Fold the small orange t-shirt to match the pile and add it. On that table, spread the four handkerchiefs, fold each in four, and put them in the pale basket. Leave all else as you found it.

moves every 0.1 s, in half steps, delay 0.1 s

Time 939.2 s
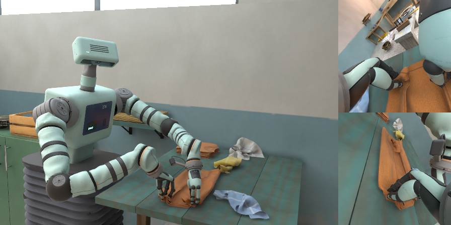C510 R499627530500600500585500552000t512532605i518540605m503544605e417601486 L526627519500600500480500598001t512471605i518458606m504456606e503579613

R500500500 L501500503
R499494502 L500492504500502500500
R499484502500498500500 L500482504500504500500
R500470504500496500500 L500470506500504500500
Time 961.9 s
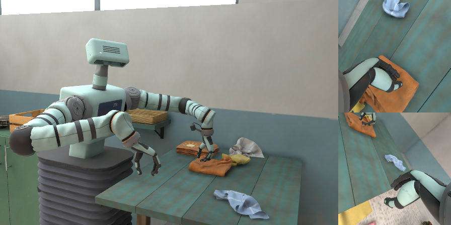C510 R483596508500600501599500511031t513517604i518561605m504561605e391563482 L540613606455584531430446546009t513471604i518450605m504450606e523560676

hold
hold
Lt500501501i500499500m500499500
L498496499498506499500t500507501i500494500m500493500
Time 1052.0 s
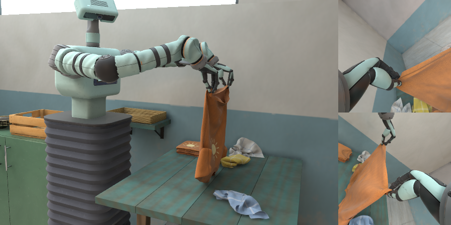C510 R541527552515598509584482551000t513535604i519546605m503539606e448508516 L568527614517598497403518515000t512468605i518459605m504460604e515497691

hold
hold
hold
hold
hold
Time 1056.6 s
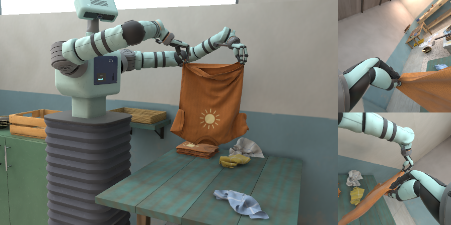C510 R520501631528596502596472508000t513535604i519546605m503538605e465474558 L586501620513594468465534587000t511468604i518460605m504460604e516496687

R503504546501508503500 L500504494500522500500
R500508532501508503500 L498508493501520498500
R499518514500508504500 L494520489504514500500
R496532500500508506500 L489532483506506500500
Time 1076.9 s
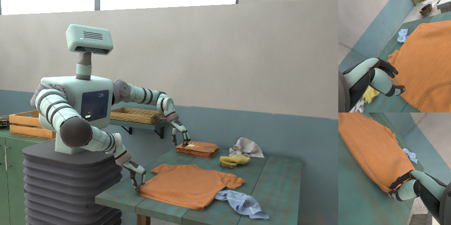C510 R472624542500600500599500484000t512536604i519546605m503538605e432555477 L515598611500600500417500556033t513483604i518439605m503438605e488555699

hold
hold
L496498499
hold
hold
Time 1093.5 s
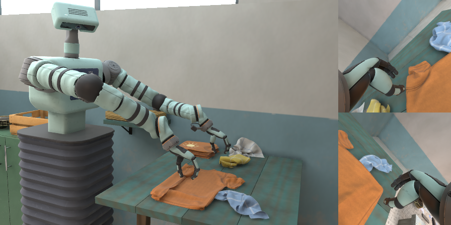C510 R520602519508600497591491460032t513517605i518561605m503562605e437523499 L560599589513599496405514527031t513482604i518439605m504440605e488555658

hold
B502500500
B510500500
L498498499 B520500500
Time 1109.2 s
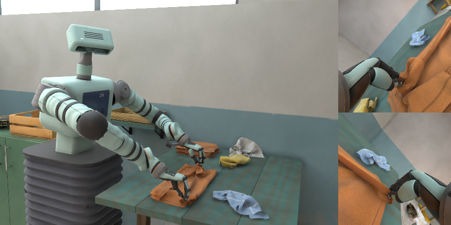C510 R518622517537591483583459462000t512532604i518542605m504541605e442551484 L538618597530594483419534547000t514469604i519458606m504463603e485581687

R494506500 L493518502502500505500
R496506500499500497500 L492516499
R496502500 L493510497
R496496500 L496494500500500500500
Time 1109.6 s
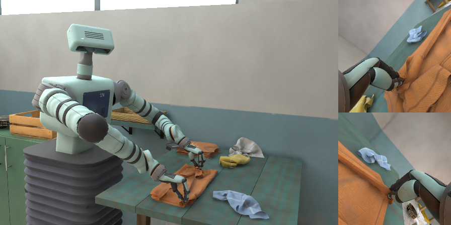C510 R517624517538591483583458463000t512532604i518542605m504541605e442553485 L538621597528595484418532547000t514469604i519458606m504463603e485581687

R496492500500500500500
R497492501
hold
hold
L497496501
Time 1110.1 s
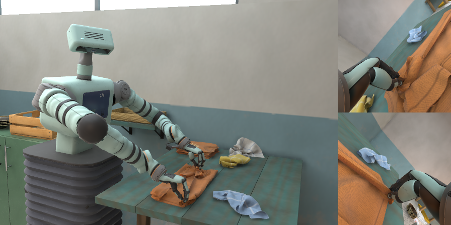C510 R517624517538591483583458463000t512532604i518542605m504541605e442553484 L538621598528595485418532547000t514469604i519458606m504463603e485581687

Le507492498
Le511486498
Le513484499
hold
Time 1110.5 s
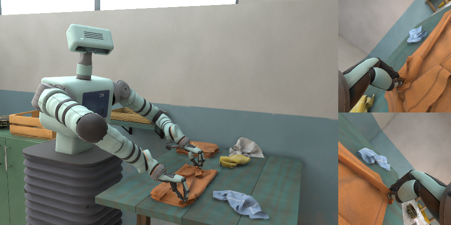C510 R517623517538591483583458463000t512532604i518542605m504541605e442553484 L538621598528595484418532547000t514469604i519458606m504463603e487579687

hold
hold
hold
hold
L498496499e516478498
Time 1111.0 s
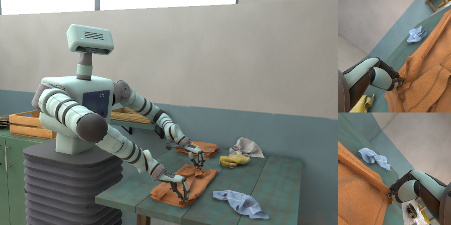C510 R517623517538591483583458463000t512532604i518542605m504541605e442553484 L538621598528595484418532547000t514469604i519458606m504463603e487578687

Le536448497
L498498499e543434493
Le543432489
Le541432484
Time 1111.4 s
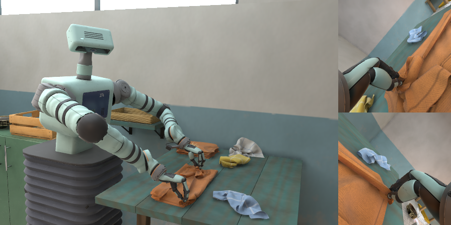C510 R517624517538591483583458463000t512532604i518542605m504541605e442553484 L538621597528595484418532547000t514469604i519458606m504463603e495566686

Le536436480
Le533438476
Le531440471
Le528446466
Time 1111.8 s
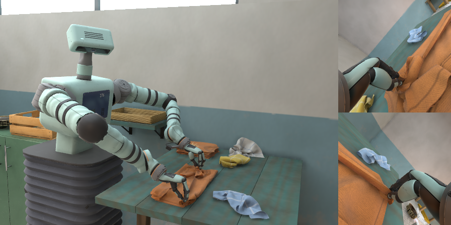C510 R517624517538591483583458463000t512532604i518542605m504541605e442552484 L538621598528595484418532547000t514468604i519457606m504463603e502552682

Li494529482e521458474
hold
hold
hold
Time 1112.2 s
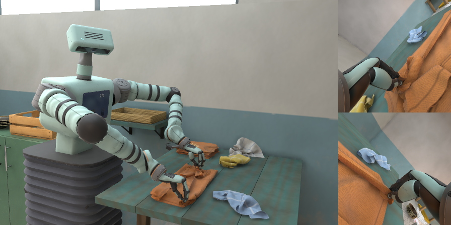C510 R517624517538591483583458463000t512532604i518542605m504541605e442553484 L538621598528595484418532547000t514468604i519458606m504463603e505546679

hold
Rt506536478i497475485m500488492 Lt504464479i495527483m501507495
Rt503522489i498488493m500498496 Lt501478490i497513493m500497499
Rt501497499i500509500m499513500 Lt499502499i499493499m500482502
Rt500482500i499518500m499517500 Lt498517500i499481500m500479502
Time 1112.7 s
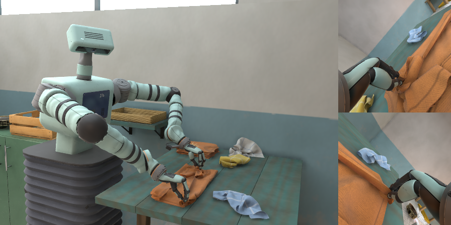C510 R517624517538591483583458463000t513533604i521544605m504546604e442553484 L538621598528595484418532547000t514467604i521455606m503457603e505546679

Rt499479501i497522500m499520501 Lt498521501i498480500m500476502
Ri498516500 Lt499516501i498484500m500487501
Rt500494500i499507500m500506500 Lt500506500i499494499
Ri500501500 Li499499500
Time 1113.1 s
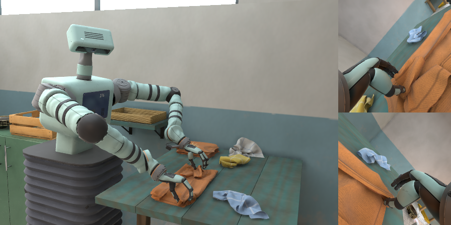C510 R517624517538591483583458463038t512514604i518565605m503565605e442553484 L538621598528595484418532547037t513485604i518436605m503436605e505546679

hold
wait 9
R497498501501500503500 L498498499
L498500499502500501500
L496500500
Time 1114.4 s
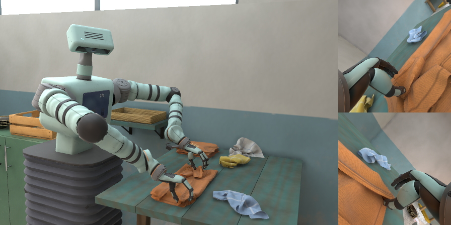C510 R517624517537591483583459463037t513514604i518564605m503564605e442552484 L538621598527595485418531547037t513486604i517436606m503436605e505547678

hold
L496498499499500502500
hold
R498498499502500501500 L496498499
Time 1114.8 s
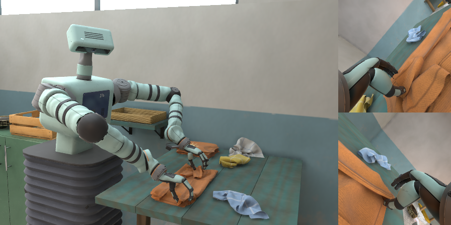C510 R517624517537591483583459463037t513514604i518564605m503564605e442552484 L538622597526595485417530547037t513486604i517436606m503436605e505547678

L496500500
R497498501499500502500 L496500500502500501500
R496498500
L494498498
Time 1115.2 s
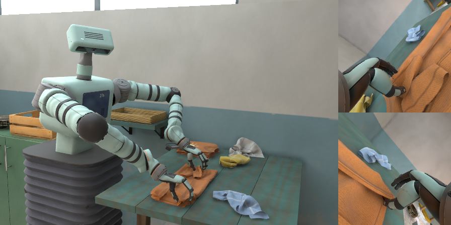C510 R517624518536592483584460463037t513514604i518564605m503564605e442552484 L538622598526595486417530548037t513486604i517436606m503436605e505547678

R496498500502500501500 L494498498
R496498500503500503500 L494500500501500503500
R493498502503500508500 L490500498505498508500
R490498505506500513500 L486498499508496514500
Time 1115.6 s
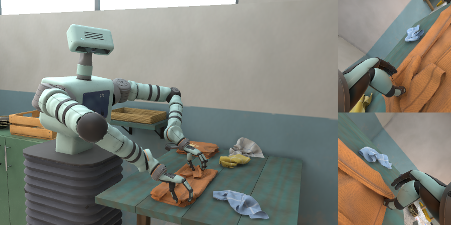C510 R516624518533593485585464462037t513514604i518564605m503564605e442551484 L536623597523596487416526548037t513486604i517436606m503436605e506546677

R481498505508500518500 L477498499508494518500
R476498508509498521500 L470498499510494519500
R476496508509496521500e501472496 L468496500511494517500
R474492507508496518500e501468496 L465494501509494516500
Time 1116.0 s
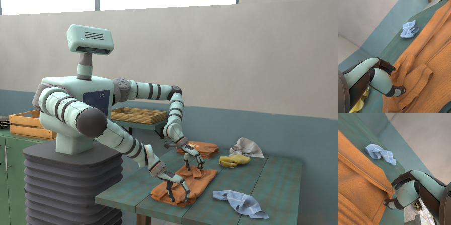C510 R511625520519598492590479461037t513514604i518564605m503564605e442547483 L530623597510599495411512545037t513486604i517436606m503436605e507544675

R476486508508492518500 L463494503508494514500
R476482508508490518500 L465492501506494511500
R477478508505486515500 L474490496505498508500e506488485
R480474507504482512500 L480486490504504506500e507484483
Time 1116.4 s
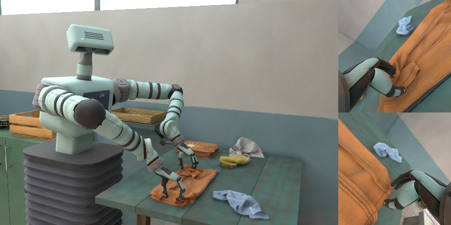C510 R506621521507600497594492468037t513514604i518564605m503564605e440539481 L523622598502600500409502542037t513486604i517436606m503436605e508541673

R481472505503476510500 L487476484501508503500
R481466504502470507500 L491466479499514502500
R484460507502468505500 L495452474500516500500
R487460506500470504500 L498448471500514500500
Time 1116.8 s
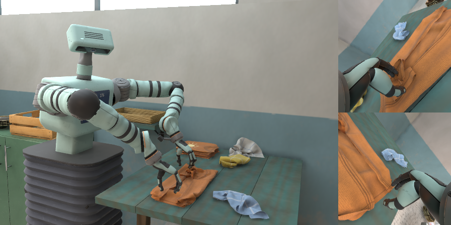C510 R502615523502600500599498489037t513514604i518564605m503564605e436531478 L521615593500600500414500550037t513486604i517436606m503436605e509536671

R490464505500478504500 L501454475500512500500
R493474502501486503500 L501466481500508500500
R496486500502492501500 L501482492
R497494501
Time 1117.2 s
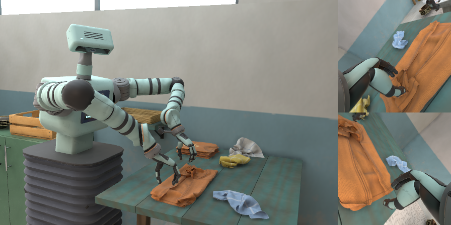C510 R501609523500600500600500502037t513514604i518564605m503564605e434526477 L522608589500600500417500556037t513486604i517436606m503436605e509532669

hold
hold
L513500494497500497500t500496500i500505500m500504500
L529504486495500492500t500495500i500506500m500505500
L542508480492500488500t500495500i500506500m500505500
